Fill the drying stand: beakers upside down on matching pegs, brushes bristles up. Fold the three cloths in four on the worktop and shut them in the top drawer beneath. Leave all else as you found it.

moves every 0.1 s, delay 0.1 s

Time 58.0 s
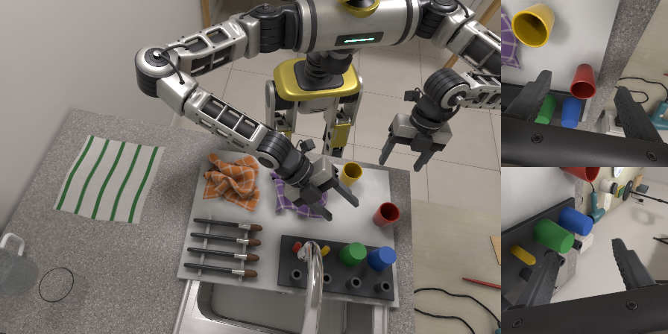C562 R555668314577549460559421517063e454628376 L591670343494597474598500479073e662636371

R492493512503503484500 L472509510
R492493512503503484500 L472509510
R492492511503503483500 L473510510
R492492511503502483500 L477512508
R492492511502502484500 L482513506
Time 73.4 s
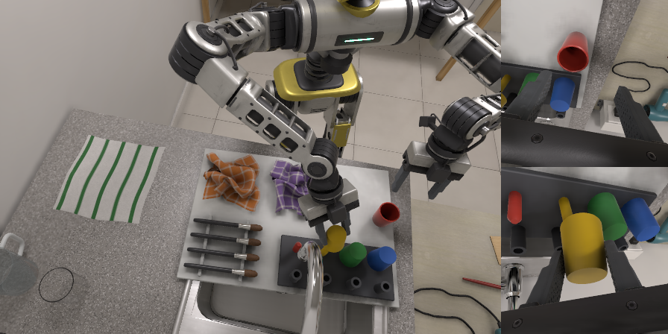C562 R551676299526586455593492537045e481603362 L598670324494596474598500478073e662639371

R497502495498498508500e504505494
R498501497499499505500e502504496
hold
hold
hold
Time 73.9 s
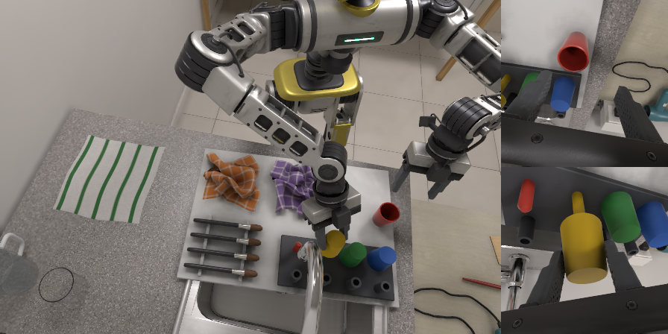C562 R550677298519587454592500538045e482605360 L598670324494596474598500478073e662639371

R500502500
R500505500e498507498
R500509500e497511497
R500512500e497512496
R501515500e499511495
R500517500e498513495
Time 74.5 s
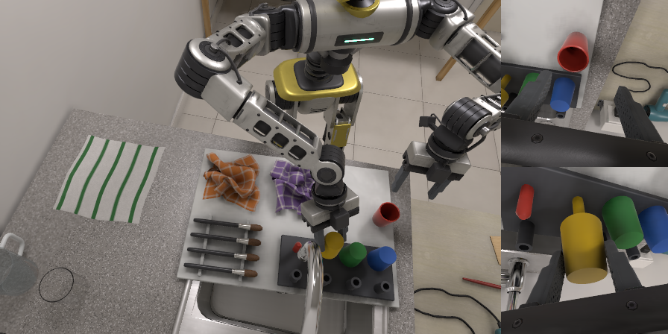C562 R550681297519587454592500538045e481610358 L598669324494596474598500478073e662639371

R500518500e498516495
R500517500e498514496
R500515500
R500512500
R500510500
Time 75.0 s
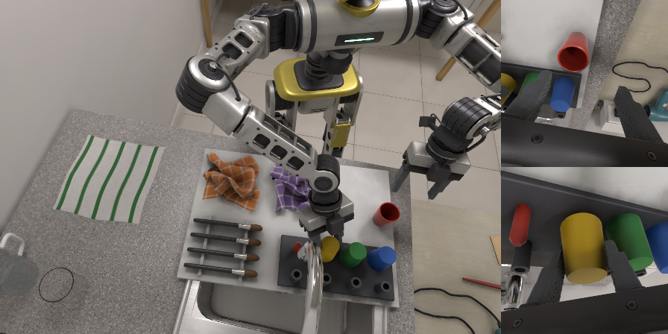C562 R550690297519587454592500538045e481616356 L598669324494596474598500478073e662639371

R500507500
R500505500
hold
R500501500
hold
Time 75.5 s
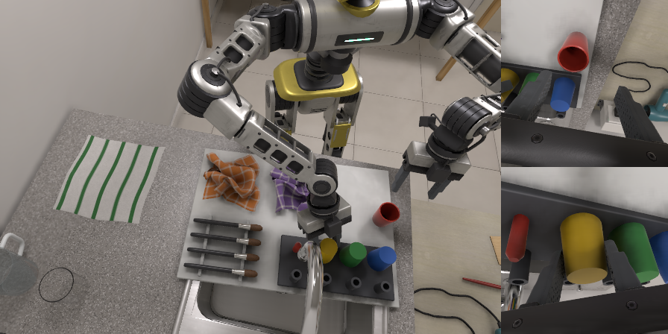C562 R550693297519586454592500538045e482617355 L598669324494596474598500478073e662639371

hold
R500500500500500500513
hold
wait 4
R500497501
R500493501
